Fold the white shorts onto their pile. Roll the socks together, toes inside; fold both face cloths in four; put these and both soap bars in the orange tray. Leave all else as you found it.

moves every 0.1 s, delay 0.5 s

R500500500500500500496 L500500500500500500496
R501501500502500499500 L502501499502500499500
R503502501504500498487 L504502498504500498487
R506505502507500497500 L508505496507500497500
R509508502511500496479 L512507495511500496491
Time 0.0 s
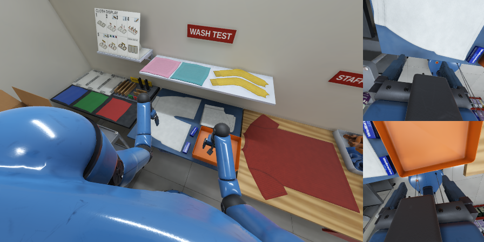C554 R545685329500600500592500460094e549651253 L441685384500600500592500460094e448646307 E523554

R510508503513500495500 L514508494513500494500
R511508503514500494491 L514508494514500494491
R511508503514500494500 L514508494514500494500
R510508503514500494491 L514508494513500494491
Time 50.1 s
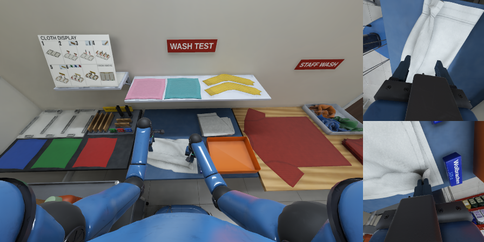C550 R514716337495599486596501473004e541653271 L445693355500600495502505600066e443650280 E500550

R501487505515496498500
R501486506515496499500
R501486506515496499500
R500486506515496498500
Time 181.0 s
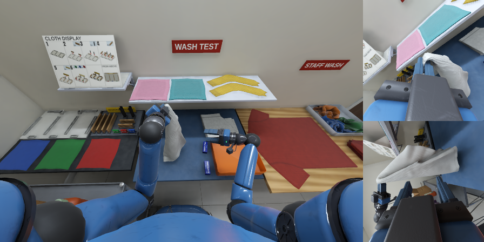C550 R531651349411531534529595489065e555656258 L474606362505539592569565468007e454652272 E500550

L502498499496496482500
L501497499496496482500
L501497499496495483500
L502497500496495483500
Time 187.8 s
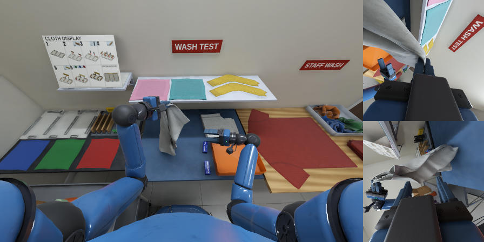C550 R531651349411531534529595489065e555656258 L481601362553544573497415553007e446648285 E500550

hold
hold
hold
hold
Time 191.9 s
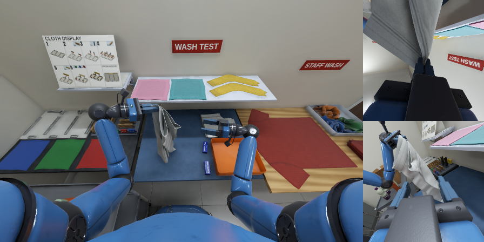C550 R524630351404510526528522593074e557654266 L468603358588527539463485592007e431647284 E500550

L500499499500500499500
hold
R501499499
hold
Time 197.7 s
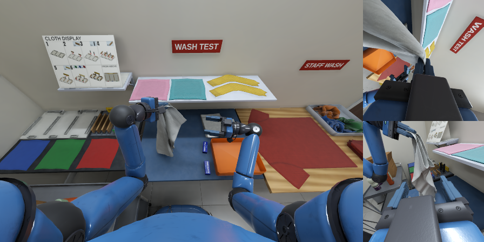C550 R528629352403509523523500597084e559653269 L478601360549547574503415552007e446647286 E500550

hold
hold
hold
hold
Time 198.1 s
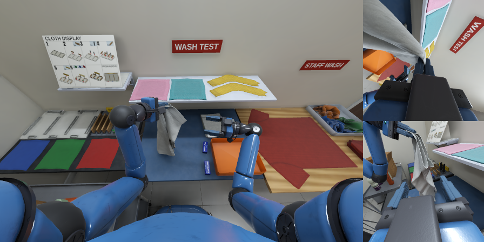C550 R528629351403509523523500597084e559653269 L478601360548547574503415552007e446647286 E500550

hold
hold
hold
hold
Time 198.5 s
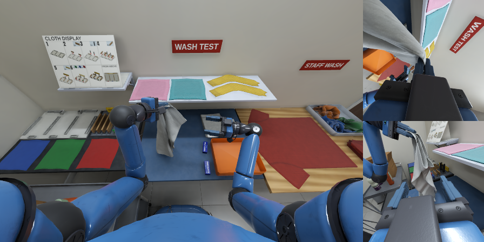C550 R528629352403509523523500597084e559653269 L478601360548547574503415552007e446647286 E500550

hold
hold
hold
hold
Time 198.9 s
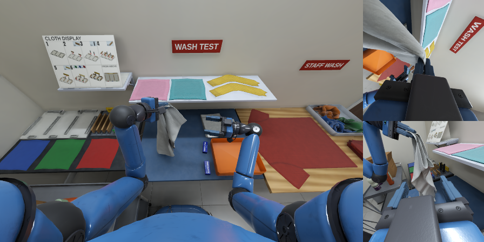C550 R528629351403509523523500597084e559653269 L478601360548547574503415552007e446647286 E500550

hold
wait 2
R496503503500498503500
R491506507501497506500
R487508511501496509500
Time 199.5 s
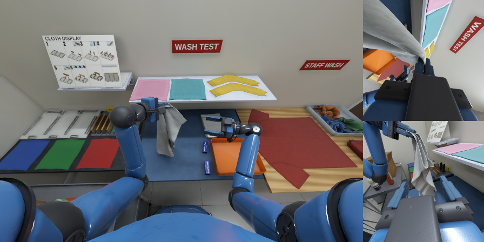C550 R528629351403509523523500597084e559653269 L478601360548547574503415552007e446647286 E500550

R484509513501495512500
R480508514502494513500
R478507513502493514500
R478504510502493514500
R478501507501494514500
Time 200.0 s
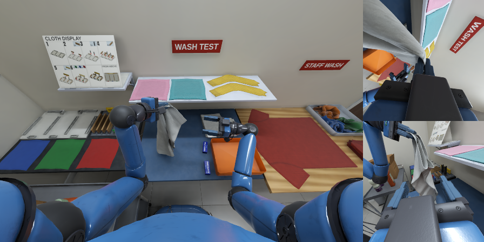C550 R526630353402504521521500598084e558653270 L478601360548547574503415552007e446647286 E500550

R477499504501495512500
R477498501501496508497
R476495500501498504500
R475493499500499501496
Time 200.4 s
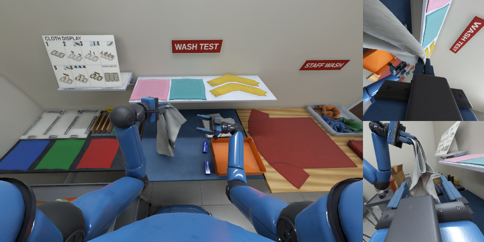C550 R516634360402481509509501600084e557651275 L478601360548547574503415552007e446647286 E500550

R475490499
R477489499
R481490500
R487492500
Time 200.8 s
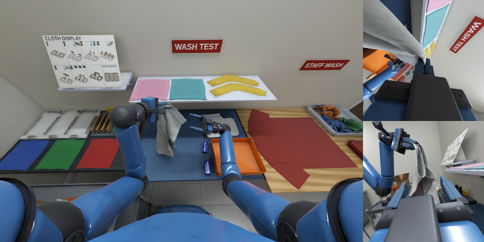C550 R506634362406466502502500600084e554649281 L478601360548547574503415552007e446647286 E500550

R493496500
hold
R501499499
R501499499
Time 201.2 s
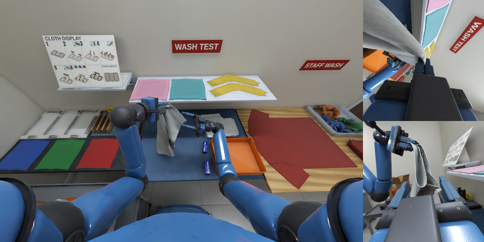C550 R495629362406466501501500600080e550649281 L478601360548547574503415552007e446647286 E500550

hold
hold
R499499499500498500497
R499499499500496500494
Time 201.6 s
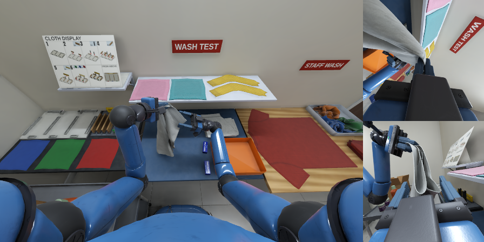C550 R492628362406466501501500600080e549649281 L478601360548547574503415552007e446647286 E500550

R498499500500492500500
R497499500500490500491
R496500500500489500500
R496500499500489500496
R497499499500489500500
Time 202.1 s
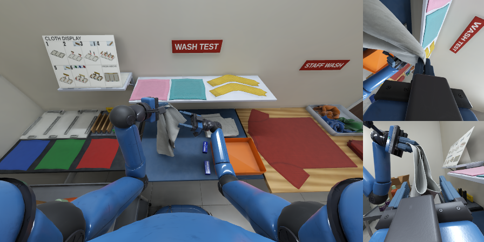C550 R492628362406466500500500600080e549649282 L478601360548547574503415552007e446647286 E500550

R498499499501489500500
R498499499501491500500
R499499500500494500500
hold
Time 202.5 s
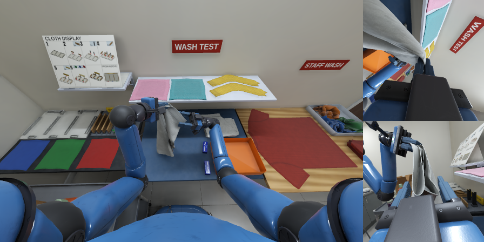C550 R491628362407465487486500599071e548645289 L478601360548547574503415552007e446647286 E500550

hold
hold
R500500499500500500461
hold
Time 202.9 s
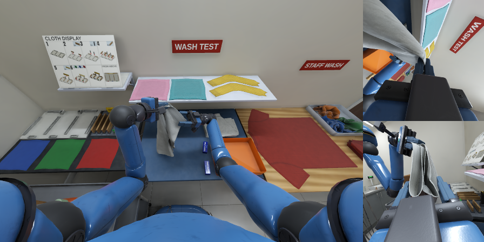C550 R490628361410465472471499596067e547639298 L478601360548547574503415552007e446647286 E500550

hold
hold
hold
R500499499
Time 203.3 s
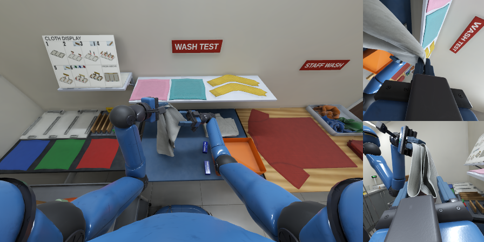C550 R490628362411465470468500595067e547638300 L478601360548547574503415552007e446647286 E500550

hold
hold
hold
hold
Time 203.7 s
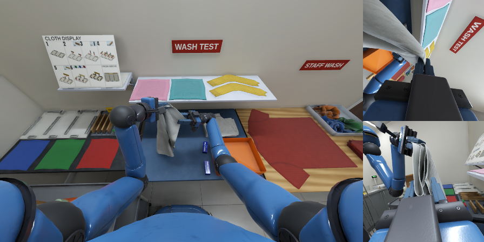C550 R490628362411465470468500595039e547638300 L478601360548547574503415552007e446647286 E500550

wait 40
R500499500500500500490
R500499500500500500490
R500500499500500500490
R500500499
hold
R500499500500500500491
R500499500500500500491
R500500499500500500491
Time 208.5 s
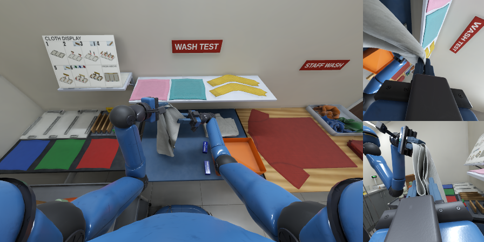C550 R490627362411465470468500595028e547638300 L478601360548547574503415552007e446647286 E500550

R500500499
hold
R500499500500500500495
R500499499500500500495
hold
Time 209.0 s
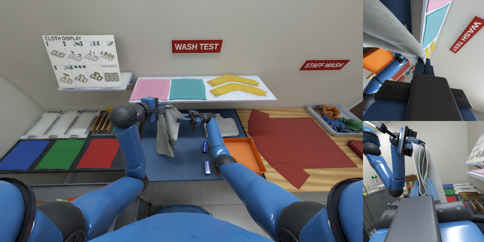C550 R490627362411465470468500595018e547638300 L478601360548547574503415552007e446647286 E500550

hold
R500500500
hold
hold
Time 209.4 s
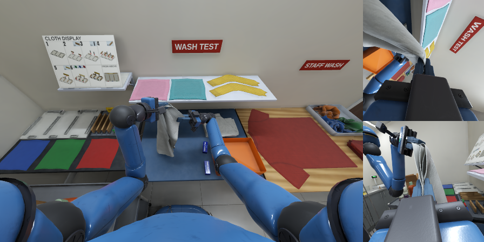C550 R490628362411465470468500595009e547638300 L478601360548547574503415552007e446647286 E500550

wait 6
R500498499501501498500 L499500499498501498500
R499496499501502496500 L497500499496501495500
R499494498501503494500 L495500498494502493500
R499492498501504492500 L494500498493503491500
R499491497501504492500 L494501498491503489500
R500490497501504492500 L494501498490503488500
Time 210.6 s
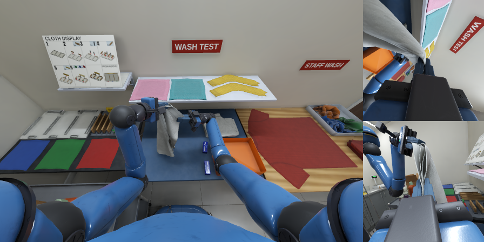C550 R490628362411465470468500595009e547638300 L478601360548547574503415552007e446647286 E500550

R500491498501505491500 L493500499490504488500
R500491498501505491500 L493500499490504488500
R499491497501505491500 L493501498490503488500
R499490497501505491500 L493501498490503488500
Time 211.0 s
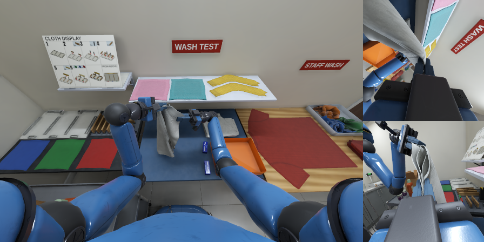C550 R489625361407474474473501596009e547641296 L476602360556548568496420560007e443647288 E500550

R500490497501505491500 L493500498490503488500
R500491498501505491500 L493499498490503489500
R500491498501504491500 L493500498490504489500
R500490498502504491500 L493500499490504488500
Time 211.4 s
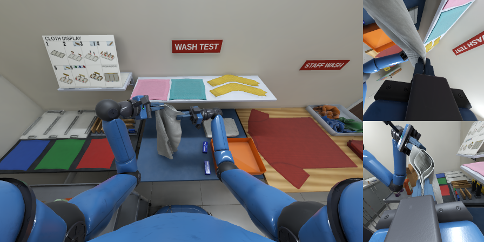C550 R489621360403488480480503598009e548643293 L473602359568546557486432572007e437646289 E500550

R500490498502505491500 L493500499490503488500
R500491498501505491500 L492500499490503488500
R501491497501505491500 L492499498490503488500
R501490497501505491500 L493499498490503488500
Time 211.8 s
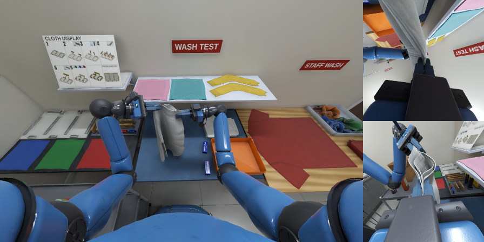C550 R489617359401502488488504599009e549644291 L470602359578542547478448583007e433645289 E500550

R500490498501504491500 L493499499490503488500
R500490498501504491500 L492499499490503488500
R501491498501505492500 L492499499491503489500
R501492498501504492500 L493499499492503490500
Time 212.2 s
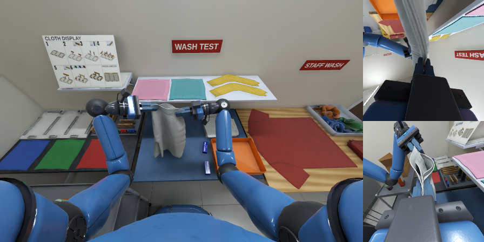C550 R489614359402517495496503600009e549644292 L467603358587533536475466591007e429645288 E500550

R501493498501503494500 L495499499493502492500
R502495498501502496500 L496499499495502494500
R502497499501501498500 L498500499498501497500
hold
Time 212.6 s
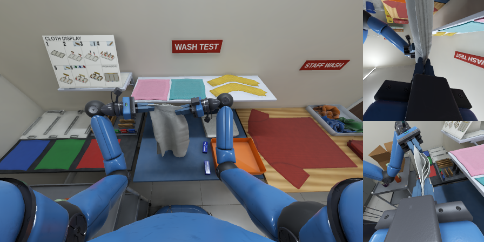C550 R489610358405531503503502600009e548642295 L463602358594521527475486596007e427645287 E500550

hold
hold
hold
L498499499
